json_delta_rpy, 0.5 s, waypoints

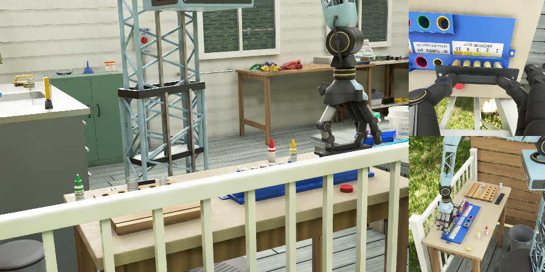R 669 35 114, 1 0 -100, 32 95 1, 75, tips 0 -49 176, 30 99 175, 0 49 178, -30 95 176. Camera 1372 -1140 432, -72 66 -21, 68 73 -5

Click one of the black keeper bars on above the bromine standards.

{"arm": {"position": {"x": -0.7, "y": 0.5, "z": -18.8}, "rotation": {"roll": 0.1, "pitch": 0.1, "yaw": -0.7}, "grip": 0.40, "thumb": {"thumb_x": 0.0, "thumb_y": 6.3, "thumb_z": 0.1}, "index": {"index_x": 0.0, "index_y": 0.3, "index_z": -0.1}, "middle": {"middle_x": 0.0, "middle_y": -9.1, "middle_z": -0.2}, "ring": {"ring_x": 0.0, "ring_y": -0.4, "ring_z": 0.2}}}
